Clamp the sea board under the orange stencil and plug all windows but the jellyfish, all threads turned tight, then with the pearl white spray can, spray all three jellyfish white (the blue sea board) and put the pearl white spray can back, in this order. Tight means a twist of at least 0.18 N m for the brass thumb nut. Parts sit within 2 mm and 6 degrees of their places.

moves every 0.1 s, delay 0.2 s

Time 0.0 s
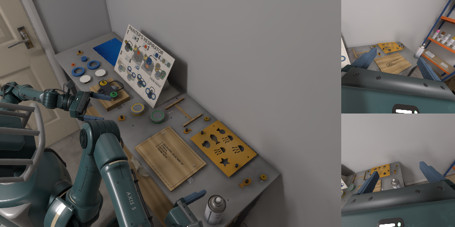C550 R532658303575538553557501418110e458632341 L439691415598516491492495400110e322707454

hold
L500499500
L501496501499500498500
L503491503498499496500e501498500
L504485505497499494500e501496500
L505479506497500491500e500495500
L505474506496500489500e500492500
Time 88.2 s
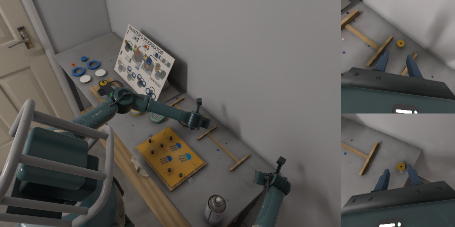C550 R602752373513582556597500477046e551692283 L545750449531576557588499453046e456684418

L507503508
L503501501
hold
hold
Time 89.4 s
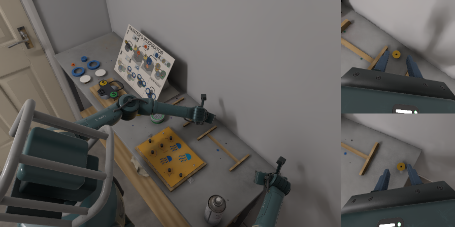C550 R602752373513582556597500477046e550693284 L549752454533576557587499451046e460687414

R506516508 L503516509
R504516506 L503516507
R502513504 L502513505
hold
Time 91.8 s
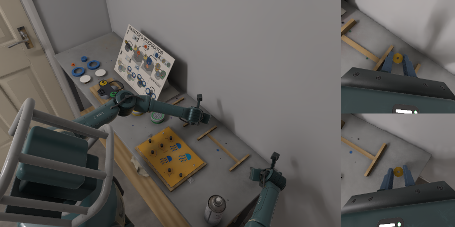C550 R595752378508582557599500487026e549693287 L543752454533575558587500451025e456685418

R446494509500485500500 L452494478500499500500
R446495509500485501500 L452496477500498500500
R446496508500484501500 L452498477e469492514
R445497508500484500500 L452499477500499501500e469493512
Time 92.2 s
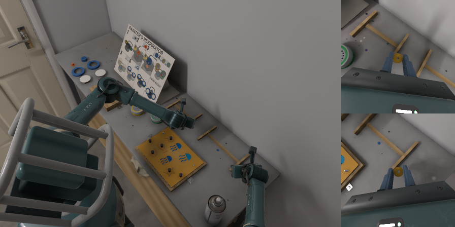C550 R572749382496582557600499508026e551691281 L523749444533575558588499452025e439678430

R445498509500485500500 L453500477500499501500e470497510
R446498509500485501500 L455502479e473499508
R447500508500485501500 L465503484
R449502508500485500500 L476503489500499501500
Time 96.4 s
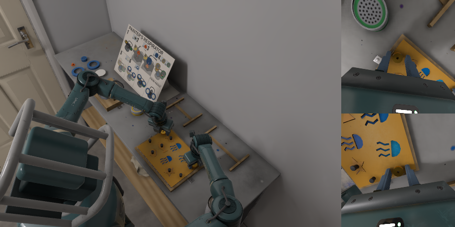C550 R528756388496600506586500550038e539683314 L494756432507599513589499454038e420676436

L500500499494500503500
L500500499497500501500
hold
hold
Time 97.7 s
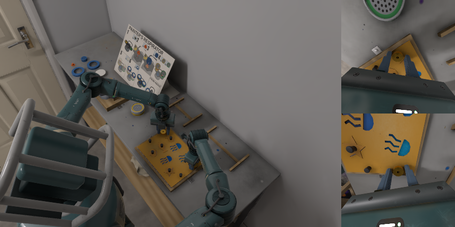C550 R528756388499600500550500586035e538683316 L494756431501600500600499491035e422676436

R500500500500447500500 L500500500500460500500
R500500500500447500500 L500500500500460500500e499497501
R500500500500449500500 L500500500500462500500
R500500500500459500500 L500500500500469500500
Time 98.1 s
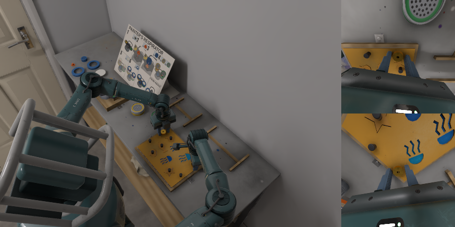C550 R528756388499600500465500594035e537683316 L494756431501600500583500555035e422676436

R500500500500470500500 L500500500500477500500
R500500500500483500500 L500500500500488500500
hold
hold
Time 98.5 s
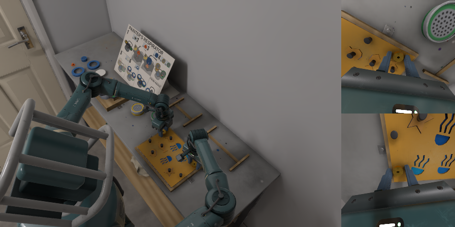C550 R528756388500600499421500562035e537684316 L494756432501600500554500584035e422676436

R500500500500501500465 L500500500500500500465
hold
hold
hold
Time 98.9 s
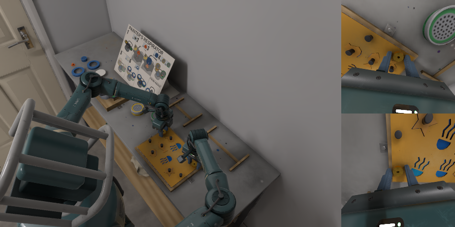C550 R528756388500600499420500560033e537684316 L494756431501600500553500585035e422676436

hold
hold
R499500500500516500500 L500500500500517500500
R499500500500533500500 L500500500500536500500
R499500500500544500500 L500500500500547500500
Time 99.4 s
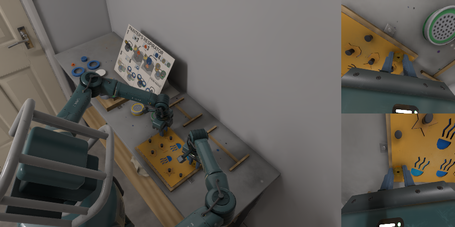C550 R528756388500600499421500561024e537684316 L494756432501600500553500585025e422676436

R499500500500549500500 L500500500500552500500e502498500
R499500500500551500500 L500500500500555500500
R499500500500551500500 L501500501500556500500
R499500500500551500500 L501500501500555500500
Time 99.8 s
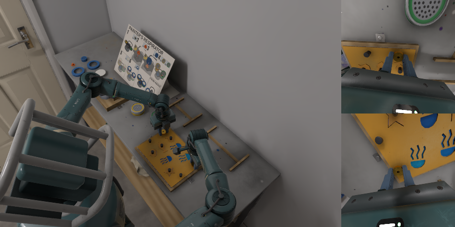C550 R528756388500600500478500598024e537683316 L494756431500600500596500526025e422676436

R499500500500552501500 L501500501500555499500
R499500500500552501500 L502500501500555499500
R499500500500551501500 L502500501500555499500e502499500
R499500500500552501500e500497502 L502500500500556499500
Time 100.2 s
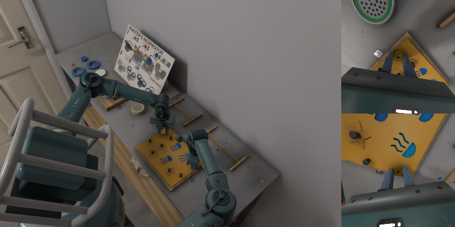C550 R528756388500600500552500586024e538684316 L493756431500600500585500447025e421677436

R499500500500552501500 L503500500499556499500
R499500500500551501500 L503500500499555499500
R499500500500552501500 L503500499499555499500
R499500500500552501500 L503500499499555499500e501499500
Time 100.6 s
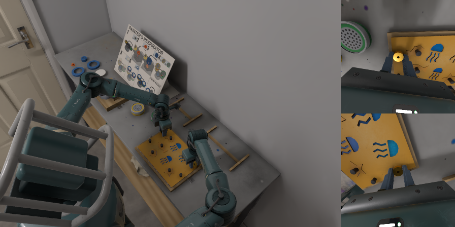C550 R528756388500600501594500535024e538683316 L493756432499600500529500404025e421677436

R499500500500552501500 L503500499499556498500
R499500500500551501500 L503500498499556499500
R499500500500551501500 L503500498499556499500
R499500500500552501500 L503500498499556499500
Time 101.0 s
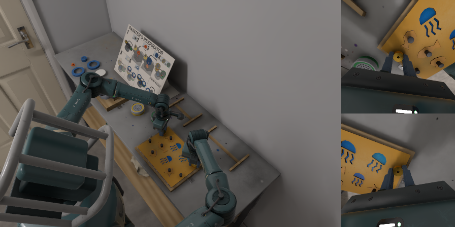C550 R528756388501600501587500451024e538683316 L493756432500600500441500419025e421677436

R499500500500552501500 L502501498499556499500e501499500
R499500500501552501500 L502501497499556499500
R499500500501551501500 L502501497499555500500
R499500500501552501500 L501501497499556500500
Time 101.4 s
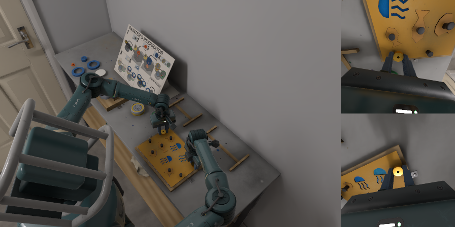C550 R529756388501600500537500407024e537682316 L493756432500600500402500479025e421677436

R499500500500552501500 L501501497499556500500
R499501500500551501500 L501501497499555500500e500498500
R499501500501551501500e500496501 L501501498499554500500
R499500500501547501500 L500501498499550500500
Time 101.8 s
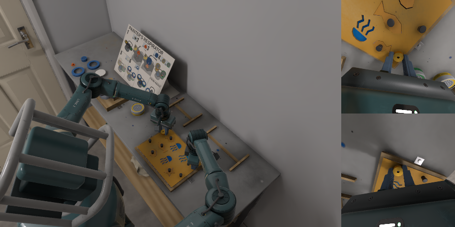C550 R529756388501600500462500407024e537682316 L494756432500600501418500557025e421678436

R499500500500539501512 L500501498499543500510
R499500500500523500500 L500501498499525500500
L500500499499509500500
hold
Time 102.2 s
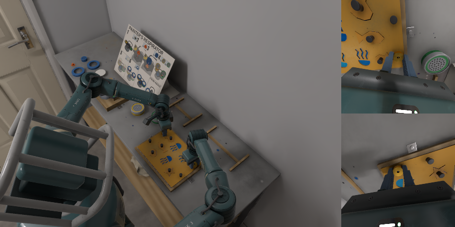C550 R528756388500600500411500455028e537681317 L494756432500600500482500598034e422677436

R501500500500498501500 L500500501500497500500
R501500500500484500500 L500500501500485500500
R500500500500468500500 L500500500500471500500
R500500500500456500500 L500500500500460500500
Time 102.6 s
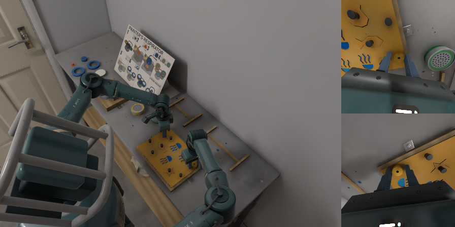C550 R528756388500600500410500457036e537681317 L494756431500600500483501599035e422677436

R501501500500449500500 L500500500500454501500
R500501500500445500500 L500500500500451501500
R500500500501445500500 L500500500501451500500e501497500
R500500500501445500500 L500500500501451500500
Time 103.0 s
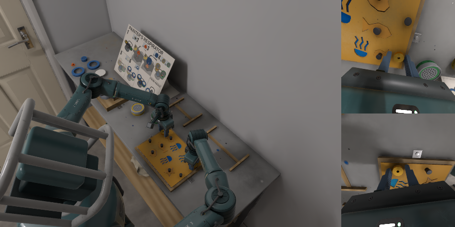C550 R528756388500600500450500413036e537682316 L494756432500600499435501576035e422678436

R500500500500445499500 L500499500500450500500
R500500500500445499500 L500500500500450500500
R500499500500445500500 L500501500500450500500
R500500500500445500500 L500500500500450500500
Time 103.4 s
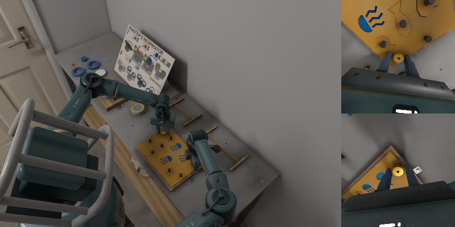C550 R528756388500600500539500408036e537682316 L494756432500600500400500502035e422677436

R500500500500444500500 L500500500500450500500e501498500
R500500500500444500500 L500500500500450500500
R500500500501445500500 L500500500500451500500
R500500500501444500500 L500500500500450500500
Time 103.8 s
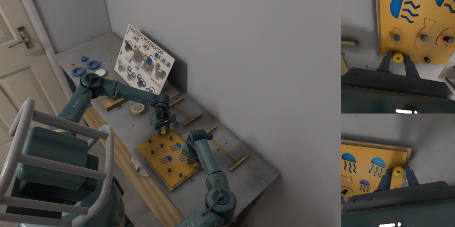C550 R528756388500600500594500466036e537683316 L494756432500600499425500434035e422677436

R500500500500444499500 L500500500500450500500
R500500500500445499500 L500500500500451501500e500496500
R500500500500445500500 L500500500500451501500
R501500500500445500500 L500500500501450500500
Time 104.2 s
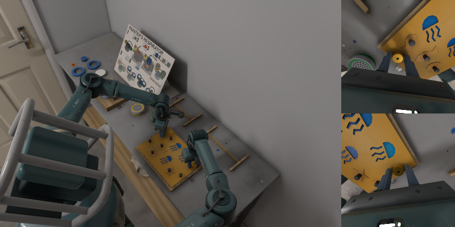C550 R528756388500600500588500547036e537683316 L494756432501600499489499401035e422677436

R500500500500445500500 L500500500500450500500
R499500500500445500500 L500500500500450500500
R500500500500444500500 L500500500500450500500
R500500500500445500500 L500500500500451500500
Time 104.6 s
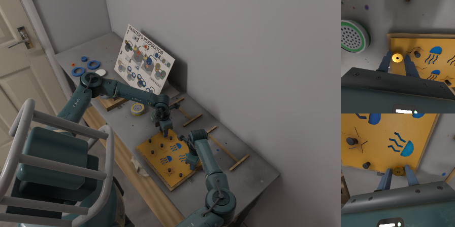C550 R528756388499600500526500597036e537684316 L494756432501600499559499419035e421677436

R500500500500445500500 L500500500500451500500e502497500
R500500500500445500500 L500500500500450501500
R500500500500445500500 L500500500500451501500
R500500500501451500500 L500500500500456500500
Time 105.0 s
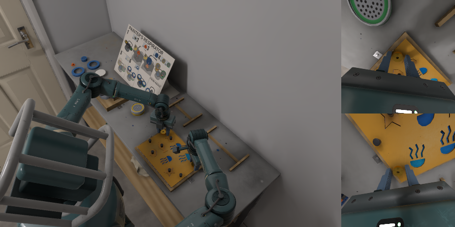C550 R528756388500600499447500585036e537684316 L494756432501600500598499480035e422676436

R500500500501460500500 L500500500500464500500
R500500500500477500500 L500500500500479500500
R500500500500492500500
hold
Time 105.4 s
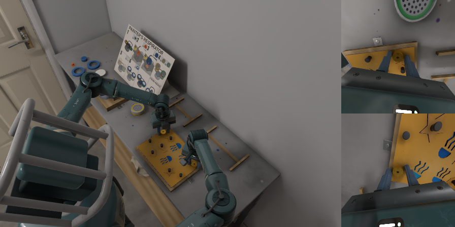C550 R528756388500600500408500539036e538684316 L494756432501600500594499534035e422677436

R500500500500500500464 L500500500500500500464
hold
hold
L501500500
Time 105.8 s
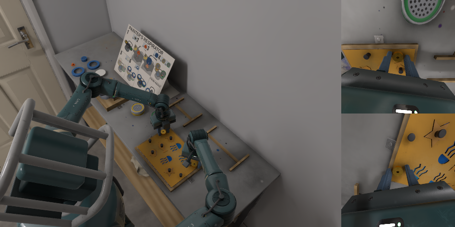C550 R528756388500600500405500532035e537684316 L494756432501600500592499540029e422677436

hold
hold
R499501500500516500500 L501500500500515500500
R499501500500533500500 L501500500500530500500
R499501500500545500500 L501500500500541500500e501498500
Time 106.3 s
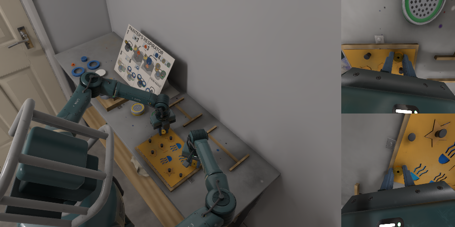C550 R528756388500600500406500534024e537684316 L494756432501600500592500538024e421677436

R499501500500552500500 L501500500500548500500
R499501500500555501500e500497501 L501500500500551499500
R499501500500556501500 L502500500500551499500
R499501500500556501500 L502500500500551499500
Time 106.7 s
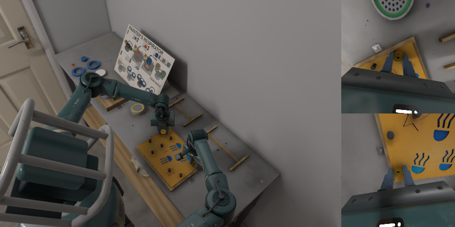C550 R528756388500600500449500586024e537683316 L493756432500600500597500477024e421677436

R499501500500555501500 L502500500499551499500
R499501500500556501500 L502500500499552499500e502499500
R499501500500555501500 L502500500499551499500
R499501500500555501500 L502500499500552499500
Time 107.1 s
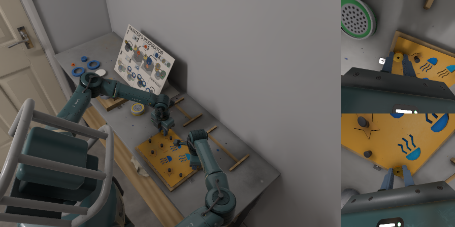C550 R528756388500600500529500596024e537683316 L493756432500600500556500417024e421677436

R499501500500555501500 L503500499499551499500
R499501500500556501500 L503500499499552499500
R499501500500555501500 L503500499499552499500
R499501500500555501500 L502500499499551499500e502499500
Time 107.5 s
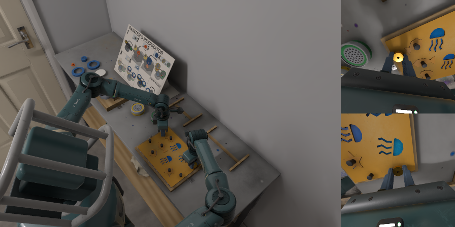C550 R528756388500600500585500553024e537683316 L493756432500600500493500400024e421677436

R499501500501555501500 L502500498499551499500
R499501500501556501500 L502500498499551499500
R499501500500555501500 L502500498499551500500
R499501500500555501500 L502500498499551500500
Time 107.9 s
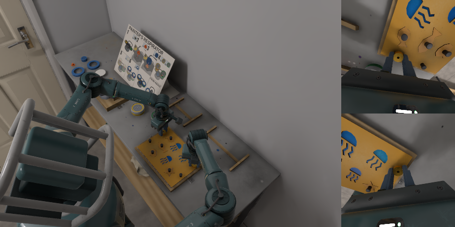C550 R528756388501600500593499463024e538683316 L493756432500600500421500439024e421677436

R499501500501555501500 L502500498499551500500e501498500
R499501500501555501500e500497501 L502500498498552500500
R499501500501555501500 L501500498499552500500
R499501500500556501500 L501500498499552500500
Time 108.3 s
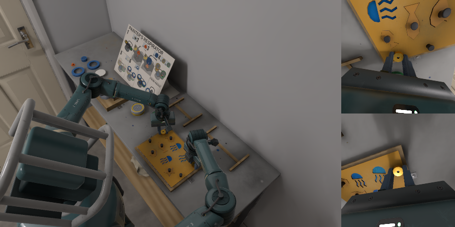C550 R528756388501600500537500407024e537682316 L493756432500600501400500509024e422677436

R499501500501556501500 L501500498499551500500
R499501500501555501500 L501500498499551500500
R499501500500554501500 L501500498499550500500
R499501500500548501500 L500500498499545500500
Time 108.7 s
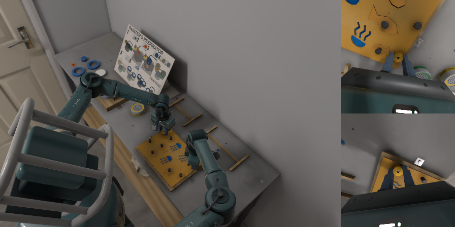C550 R528756388501600500466500406024e537682316 L494756432500600500427500568024e422677436

R499501500500540501512 L500500498499537500512
R499501500500523501500 L500500498499522500500
R499501500500508501500 L500500499
hold
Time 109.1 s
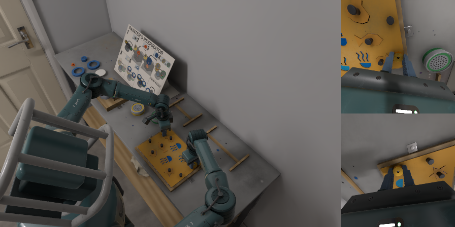C550 R528756388501600500411501455028e537682317 L494756432501600500487500599030e421678436

R501500500500497500500 L500500500500497500500
R501500500500483500500 L500500500500484500500
R500500500500467500500 L500500500500468500500e502497500
R500499500500455500500 L500500500500455500500
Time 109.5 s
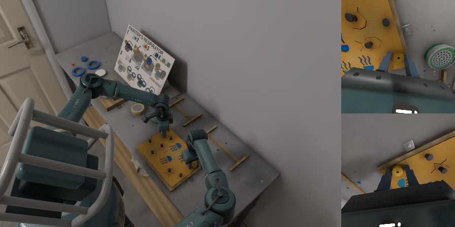C550 R528757388500600500410500456036e537682317 L494756432501600500488500599036e421678436

R500499500501448500500 L500500500500448500500
R500499500501445500500 L500500500500445501500
R500501500500445499500 L500500500500445501500
R501501500500445499500 L500500500500445500500
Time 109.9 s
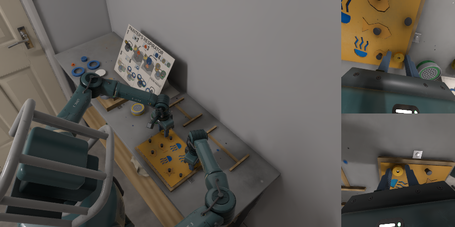C550 R528756388500600500452500412036e537683316 L494756431501600500434501575036e421677436

R500500500500445500500 L500501500500445500500e501497500
R500499500500445500500 L500500500500445500500
R500500500501445500500 L500499500501445500500
R500501500501444500500 L500500500500445500500
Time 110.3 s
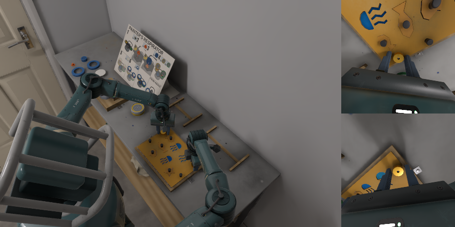C550 R528756388500600500541500409036e537683316 L494756432500600499400500492036e422677436

R500500500500445499500 L500501500500445500500
R500500500500445499500 L500500500500445501500
R500500500500444500500 L500500500500445501500
R501500500500445500500 L500500500500445500500e502498500
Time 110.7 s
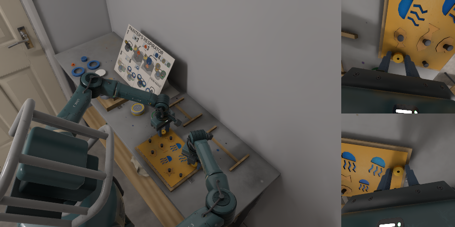C550 R528756388500600501591500458036e538684316 L494756432501600499430500429036e422677436

R500500500500445500500 L500500500501445500500
R499500500500445500500 L500500500501445500500
R500500500501444500500 L500500500500445500500
R500500500501444500500 L500500500500444500500
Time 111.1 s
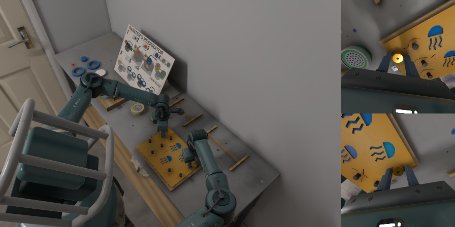C550 R528756388499600500588500548036e537684316 L494756432500600500515500401036e422677436

R500500500500445500500 L500500500500445500500e502498500
R500500500500445500500 L500500500500445500500
R500500500500445500500 L500500500500445500500
R500500500500445499500 L500500500500445500500
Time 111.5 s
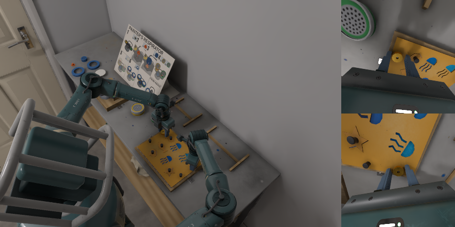C550 R528756388499600500534500594036e537684316 L494756432501600499576499435036e422677436

R500500500500445499500 L500500500500445501500
R500500500500444500500 L500500500500445501500e502497500
R500500500500445500500e500497500 L500500500500446500500
R500500500500451500500 L500500500500451500500
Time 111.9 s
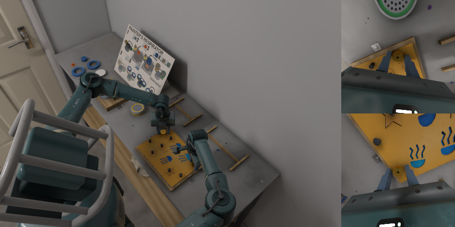C550 R528756388500600500454500589036e537684316 L494756432501600500599499512036e422677436

R500500500500459500500 L500500500500459500500
R500500500500476500500 L500500500500476500500
hold
R500500500
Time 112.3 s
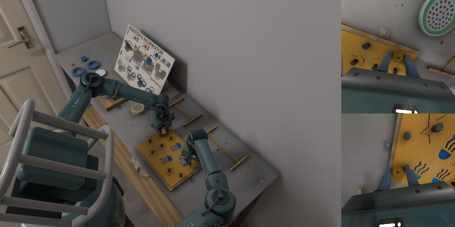C550 R528756388500600500405500532036e537684316 L494756432501600500564500577036e422676436

R500500500500500500464 L500500500500500500464
hold
hold
hold
